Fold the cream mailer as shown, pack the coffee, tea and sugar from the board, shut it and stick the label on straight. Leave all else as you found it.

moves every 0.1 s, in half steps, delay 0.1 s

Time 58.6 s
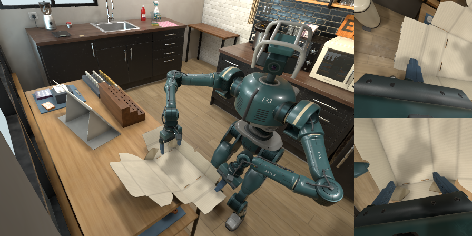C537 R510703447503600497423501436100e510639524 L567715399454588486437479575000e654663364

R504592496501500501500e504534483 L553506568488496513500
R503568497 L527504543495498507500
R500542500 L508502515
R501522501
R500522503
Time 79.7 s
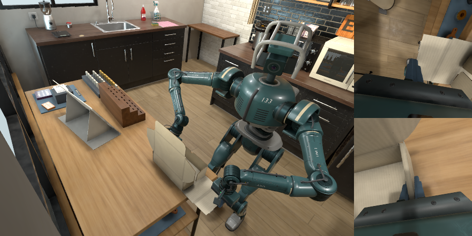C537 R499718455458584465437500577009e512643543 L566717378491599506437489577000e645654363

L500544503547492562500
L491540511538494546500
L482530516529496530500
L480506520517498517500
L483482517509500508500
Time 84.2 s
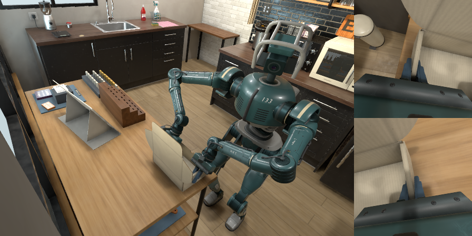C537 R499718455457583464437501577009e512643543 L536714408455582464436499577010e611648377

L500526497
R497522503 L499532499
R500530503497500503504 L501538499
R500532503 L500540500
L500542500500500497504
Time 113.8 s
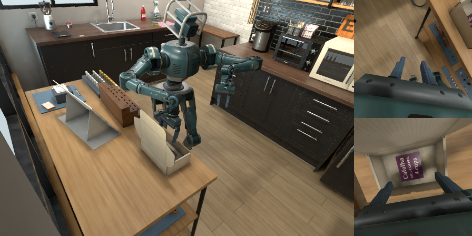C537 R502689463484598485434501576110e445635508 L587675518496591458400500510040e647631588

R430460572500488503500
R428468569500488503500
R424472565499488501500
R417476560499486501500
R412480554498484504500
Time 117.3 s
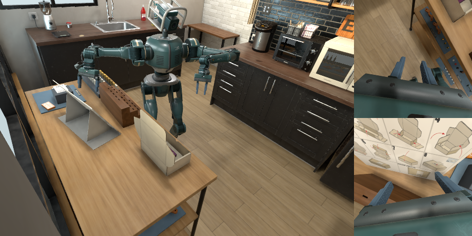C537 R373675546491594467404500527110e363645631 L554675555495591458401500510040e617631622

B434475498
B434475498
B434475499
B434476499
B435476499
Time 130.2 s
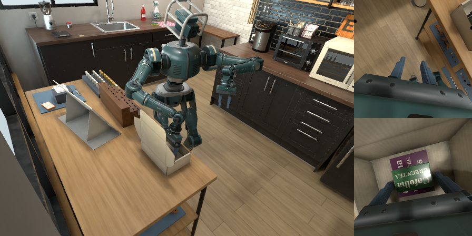C537 R503715457471593477438500578110e455648504 L588675515496591458400500509040e648631586

R501474501
R504448502
R508422506e493460498
R508408512e493452498
R496404525500498500500
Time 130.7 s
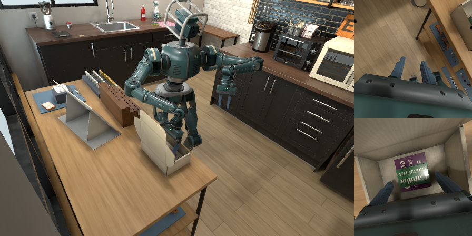C537 R504705458471593476438500578110e454643504 L588675515496591458400500509040e648631586

R479414540501498499500
R460434554501498499500
R445454568503496500500
R436464573503496500500
R432468574503496497500e417482542
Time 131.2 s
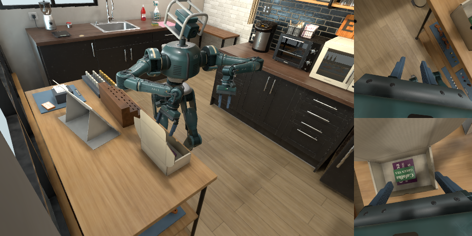C537 R497685470472593476436500576110e441635507 L588675515496591458400500509040e648631586

R429470571503496497500e415486549
R424474568504494499500
R419478559504494499500
R410480553504496499500
R407486545504494499500
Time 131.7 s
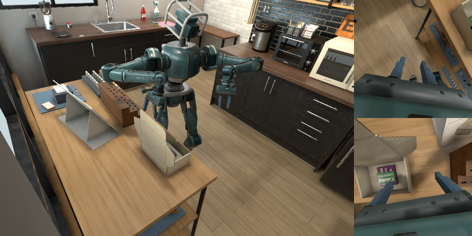C537 R477677489476594477432500573110e418632521 L588675515496591458400500509040e648631586

R403490538504494499500
R402494528503494497500
R402498522503494497500
R400500519503494500500
R395500518503494500500
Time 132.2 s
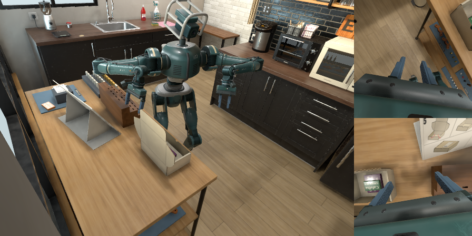C537 R451674498480595478427500569110e399636548 L588675515496591458400500509040e648631586

R397500516504494499500e475522602
R400500517503494497500e485526591
R400500517503494497500
R398500518504494499500
R400498517503492500500
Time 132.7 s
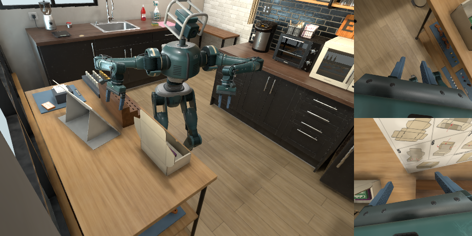C537 R422675503483596480423500564110e392642575 L588675515496591458400500509040e648631586

R407500516503494500500
R443500511501496499500
Re501508510
hold
R501500499
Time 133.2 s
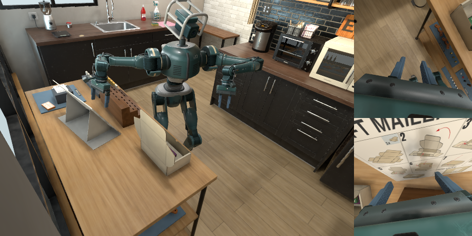C537 R404675506486597481420501560110e393643587 L588675515496591458400500509040e648631586

B499500500
B495498500
R500500500 B488495500
B479492501
B470488501
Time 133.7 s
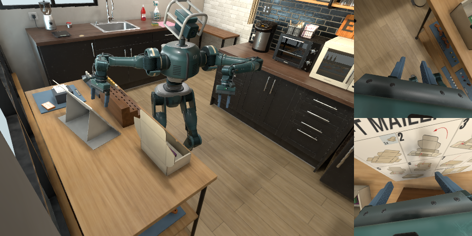C537 R402675508485597481420500560110e391643588 L587675517496591458400500509040e646631588

B461485501
B455483501
B450481501
B444478501
B441477502
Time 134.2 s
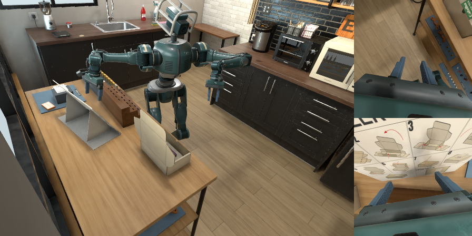C537 R388675525486597481420500560110e376643605 L572675535496591458400500509040e631631606

B438476502
B437476502
B437476501
B437476501
B440476502
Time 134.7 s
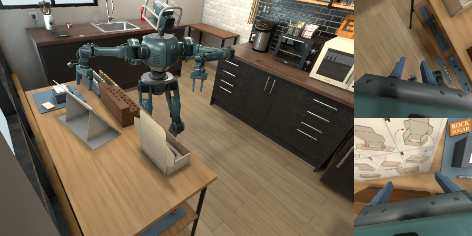C537 R364675552486597481420500560110e352643632 L548675563496591458400500508040e607631634

B444478502
B449480501
B455483501
B462485501
B469488501
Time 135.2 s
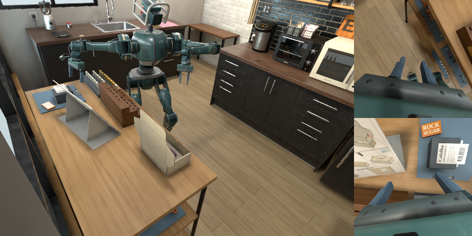C537 R343675576486597480419500559110e331643655 L527675588497591458400500508040e586631659

B477491501
B486495500
hold
hold
hold
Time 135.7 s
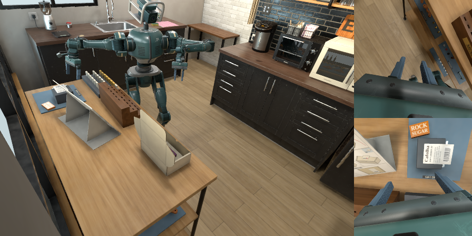C537 R335675584486597480419500559110e323643664 L519675596497591458400500507040e578631668

hold
hold
hold
hold
R463514477501502499500
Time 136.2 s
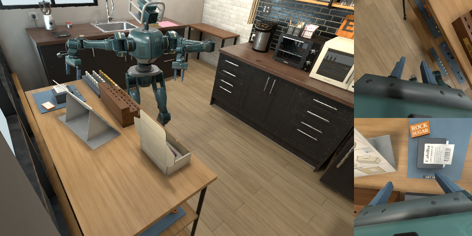C537 R336675584486597480419500559110e323643663 L520675596497591458400500507040e579631668

R426526453503502497500
R411532445503502497500
R413532447503502497500e500496455
R411532445504502499500e502498445
R414534445503504500500
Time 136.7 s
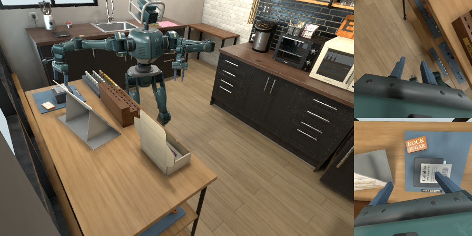C537 R316682572489598484420501561110e323642656 L520675596497591458400500507040e578631668

R420542448501504499500
R428550455501502499500
R447562464
R465574472
R480578483
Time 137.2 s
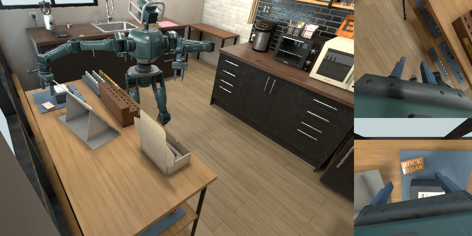C537 R298696559490599486422500562110e325639640 L520675596497591458400500507040e579631668

R488578489500500500500
R492576491
R493572493
R496556496
R497538497
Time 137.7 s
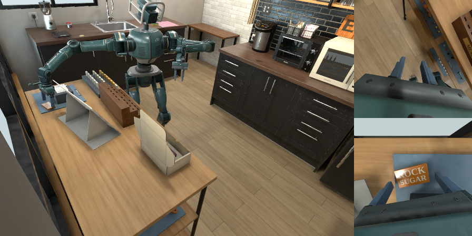C537 R295716557489599487422500562110e328639631 L520675596497591458400500507040e578631668

R499518499
hold
hold
R500500500500500500475
hold
hold
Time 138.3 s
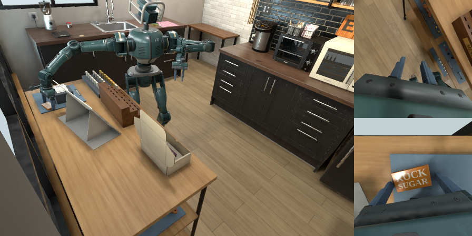C537 R295720556489598486422500562105e328640629 L520675596497591458400500507040e578631668

hold
hold
hold
R500494500500500500493
R500470500500500500504
R499442499
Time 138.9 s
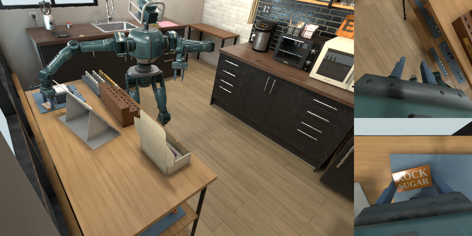C537 R295719556489598486422500562089e328640629 L520675596497591458400500507040e578631668

R499418499
R501408501
R518410514501498501500e491504535
R535416530501496501500e487510552
R554428546500494500500
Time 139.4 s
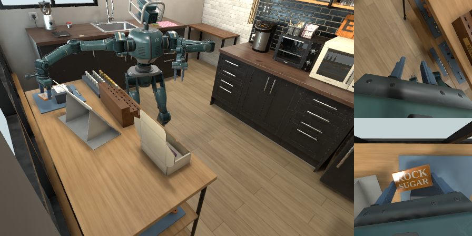C537 R296699557489598486421500562089e326639636 L520675596497591458400500507040e578631668

R566440556500492500500
R577448557501490499500
R585452550501488499500
R593460538501486499500e498508531
R601470523501486499500e499508514 L503500503500498500500
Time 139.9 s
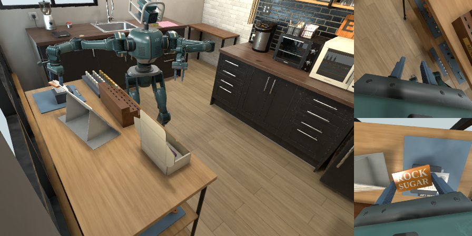C537 R315682571490598485417499555089e323641653 L520675596497591458400500507040e578631668

R606478505501484499500e501502489 L520498517500490503500
R609486494503482497500 L539496532501482507500
R613488488500482497500 L547494541502478509500
R611490487500482497500 L547496541504478507500
R608490487501482499500 L547496541502478506500
